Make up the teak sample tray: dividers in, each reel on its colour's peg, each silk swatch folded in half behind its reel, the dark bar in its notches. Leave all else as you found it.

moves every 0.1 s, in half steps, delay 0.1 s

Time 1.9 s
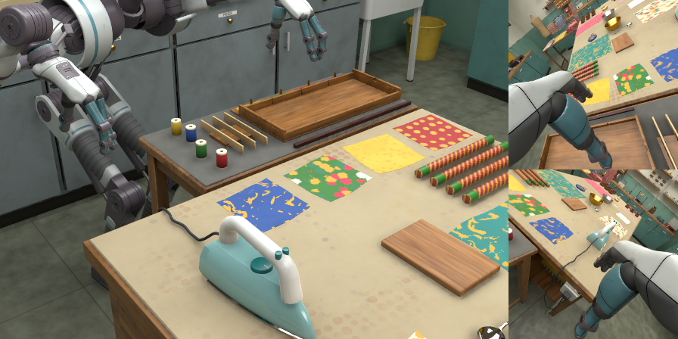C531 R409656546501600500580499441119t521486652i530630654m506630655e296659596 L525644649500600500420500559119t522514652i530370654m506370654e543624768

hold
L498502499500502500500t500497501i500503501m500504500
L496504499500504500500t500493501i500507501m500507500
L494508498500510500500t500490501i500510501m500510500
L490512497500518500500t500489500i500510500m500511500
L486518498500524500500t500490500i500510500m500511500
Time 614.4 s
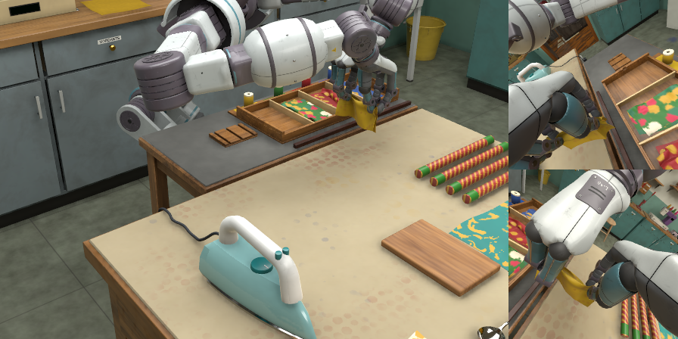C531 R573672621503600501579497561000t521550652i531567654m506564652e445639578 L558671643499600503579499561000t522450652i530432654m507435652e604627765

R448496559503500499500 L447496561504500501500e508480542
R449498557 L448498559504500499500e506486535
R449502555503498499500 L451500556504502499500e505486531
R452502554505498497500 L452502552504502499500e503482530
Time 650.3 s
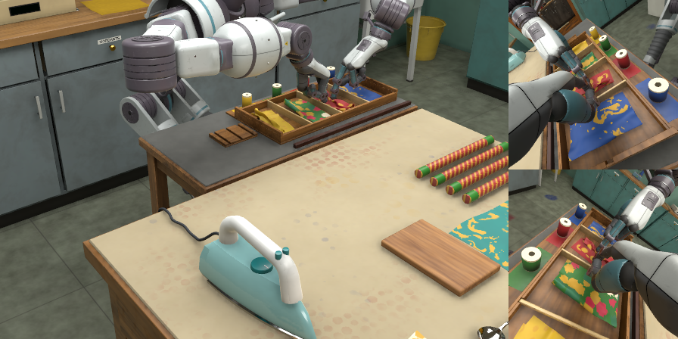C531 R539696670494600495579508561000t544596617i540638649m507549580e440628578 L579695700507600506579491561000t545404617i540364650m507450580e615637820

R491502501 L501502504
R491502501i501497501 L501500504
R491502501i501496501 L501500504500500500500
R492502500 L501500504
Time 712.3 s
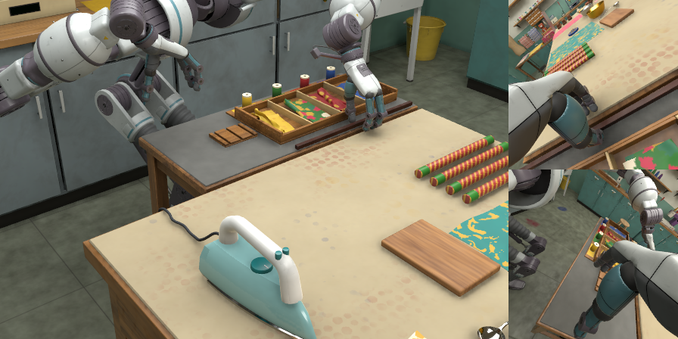C531 R444667633501600500580499561119t522486652i530630653m506630655e332669633 L574696647502600498439503579038t521473653i530416655m506414655e588616778

Lt500495500i500506500m500505500
Lt500495500i500506500m500505500
Lt500495500i500506500m500505500
Lt500500499i500507500m500505500
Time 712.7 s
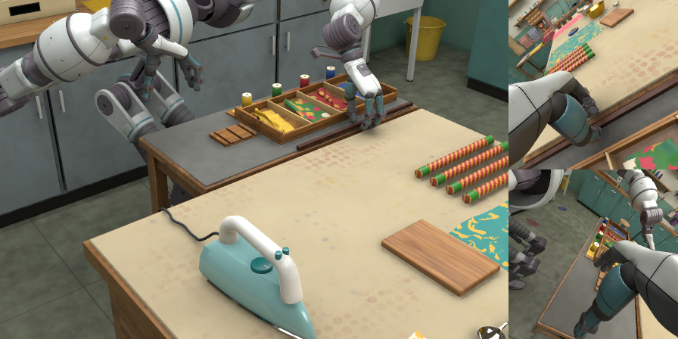C531 R444667633501600500580499561119t522486652i530630653m506630655e332669633 L574696647502600498439503579026t522468654i530423655m506420655e588616778

Lt500501500i500507500m500505500
Li500507500m500505500
Lt500501500i500507499m500505500
Lm500505500
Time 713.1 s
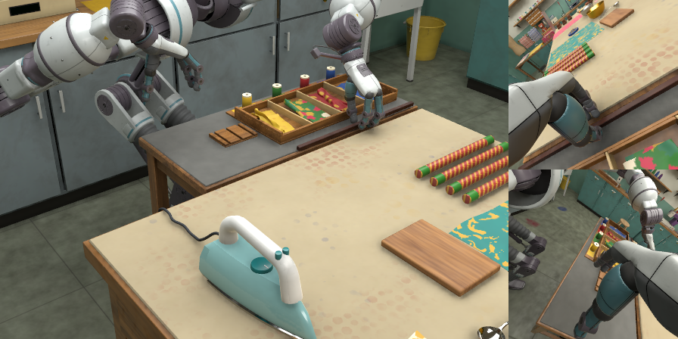C531 R444667633501600500580499561119t522486652i530630653m506630655e332669633 L574696647502600498439503579019t521469653i530432655m506426655e588616778

Lm500505500
Li500501500m500505500
Lm500505500
Lt500494499i500502499m500501499
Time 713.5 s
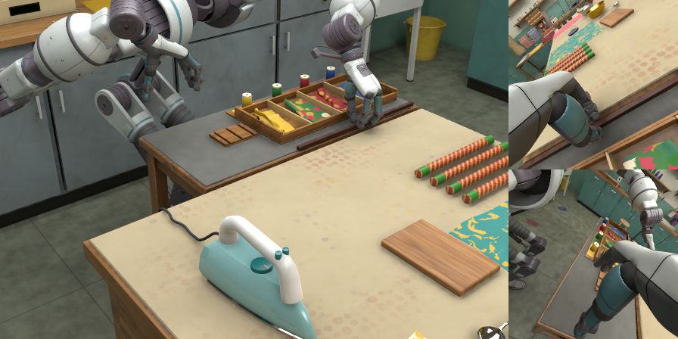C531 R444667633501600500580499561119t522486652i530630653m506630655e332669633 L574696647502600498439503579014t521469653i530435654m506432655e588616778

Lt500497500i500500501m500501500
Lt500495500i500500501m500502500
Li500501499m500501500
Lt501489498i500507496m500504498
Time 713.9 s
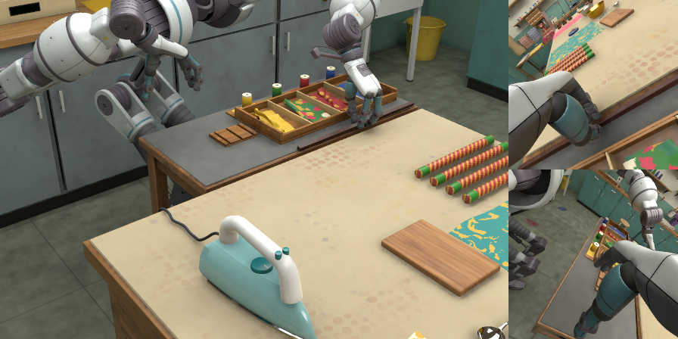C531 R444667633501600500580499561119t522486652i530630653m506630655e332669633 L574696647502600498439503579009t522465653i530435656m506435655e588616778

Lt501483496i499511495m500505497
Lt501487496i499508497m500504498
Lt500494499i500504500m500504499
L499502502t500494499i500505499m501505498
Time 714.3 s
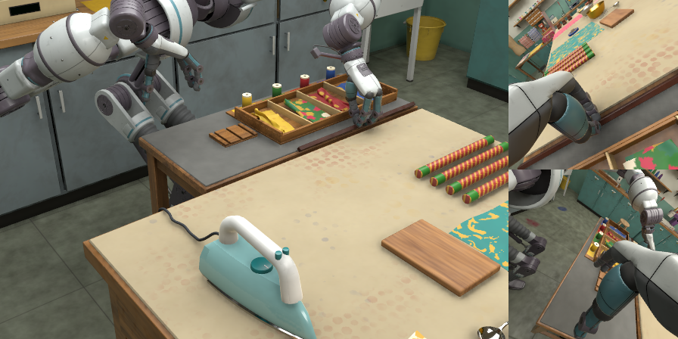C531 R444667633501600500580499561119t522486652i530630653m506630655e332669633 L574696647502600498439503579000t522456651i529441653m506436654e588616778

L497502503t500494499i500506498m501506497
L496504505t500493498
L494506506498500499500i500504498
L493506508
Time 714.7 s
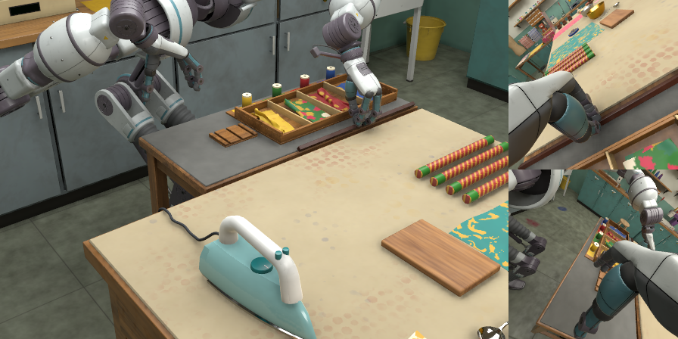C531 R444667633501600500580499561119t522486652i530630653m506630655e332669633 L574695647502600498439503579000t522457652i530442653m506436654e588616779

L493506510m500506497
L493508510t501493498i499506498m500505498
L493510510t501492498i499507498
L493512508500498500500t502492498
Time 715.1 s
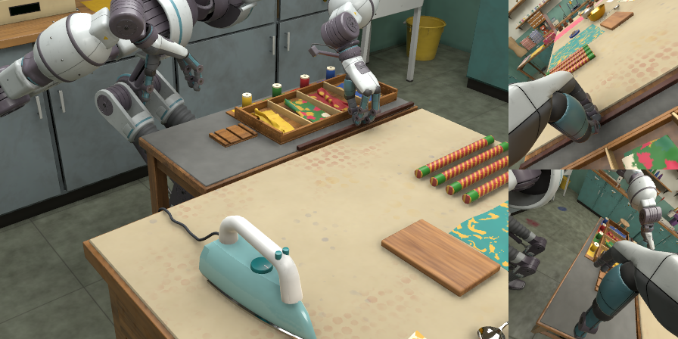C531 R444667633501600500580499561119t522486652i530630653m506630655e332669633 L573695648503600496440504580000t521455651i530442653m506437654e588616780

L495514509t502491497i499507497m500505498
L495514509500500500500t502489497
L493514508t502489496i500507497
L493514508
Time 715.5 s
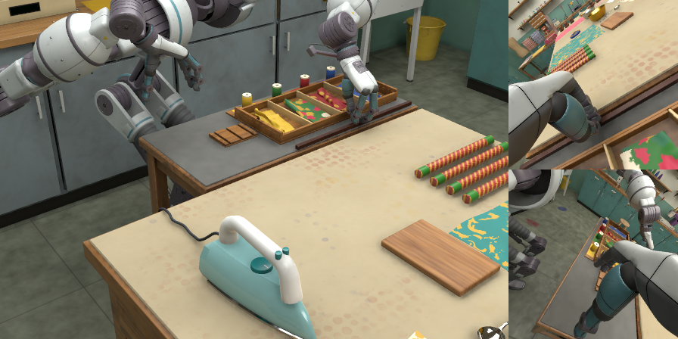C531 R444667633501600500580499561119t522486652i530630653m506630655e332669633 L572695650504600496440506579000t520456652i529443653m506438653e589616781

hold
hold
L499514504
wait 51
L499508504
L499500504
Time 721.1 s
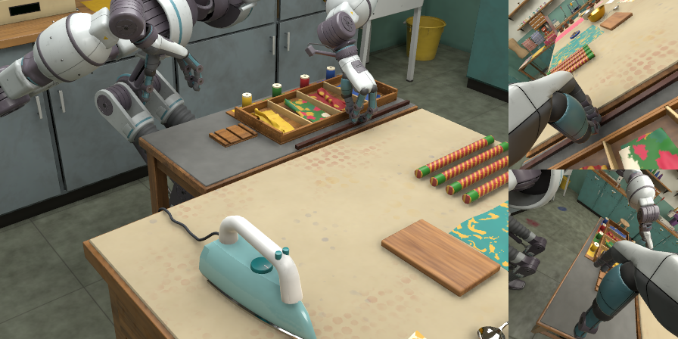C531 R444667633501600500580499561119t522486652i530630653m506630655e332669633 L572695650504600496440506580000t520456651i530444653m506438653e589616782

L499494502e497490501
L500488500
L501482498
L501484498t503486497i499503498
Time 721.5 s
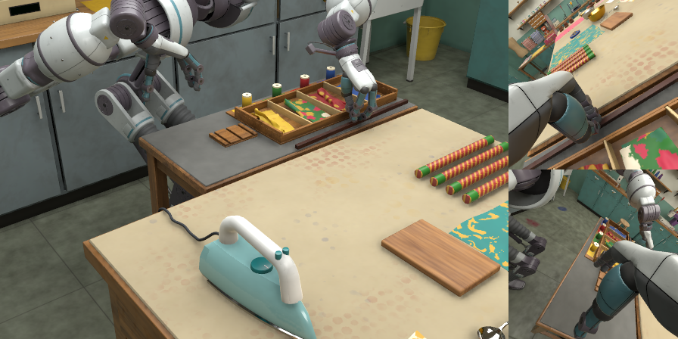C531 R444667633501600500579499561119t522486652i530630653m506630655e332669633 L572693651503600496439505579000t520456651i530444653m506442652e588614782

L503488499i499503498
Li499504497
Lt503486496i499504497
Li500504497
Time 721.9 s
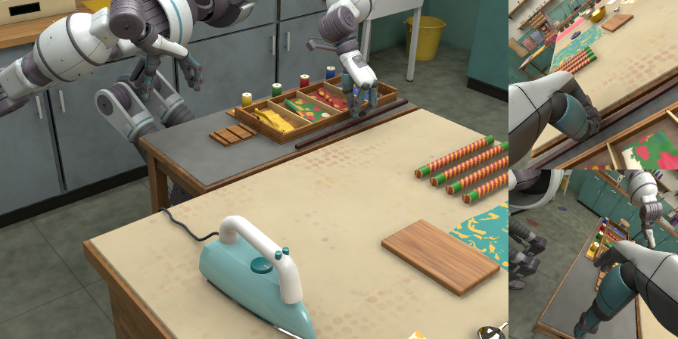C531 R444667633501600500580499561119t522486652i530630653m506630655e332669633 L572691650503600496439505579000t520455652i529443653m506442652e588614782

Lt503487496i500504497m500499500
Lt502495498i501498499m500497501
Lt501502500i501494501m500496502
hold
Lm500498501
Lt501497499i500502499m500500499
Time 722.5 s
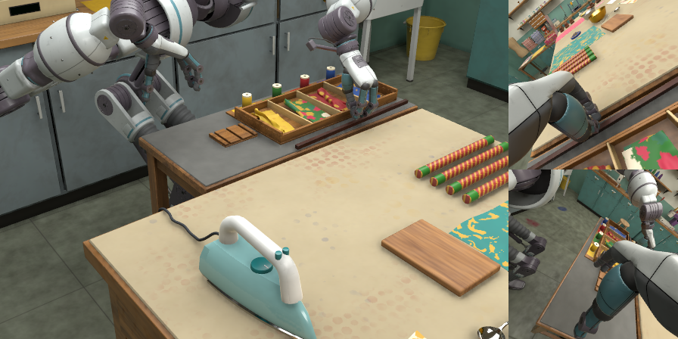C531 R444667633501600500580499561119t522486652i530630653m506630655e332669633 L572691650503600496439505579000t521456652i531437654m506437654e588614782

Lt500503501i500497501m500498501
Lt500500501i500497501
Lt500499501
Lt500496501i499500500
Lt500495500
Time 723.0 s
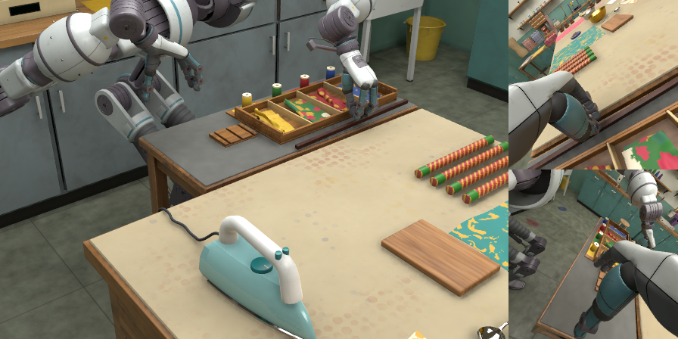C531 R444667633501600500580499561119t522486652i530630653m506630655e332669633 L572691650503600496439505579000t521456653i531435654m506436655e588614782

Lt500495500
hold
Lt501493498i500504499m500502499
Lt502487496i500509497m500504498
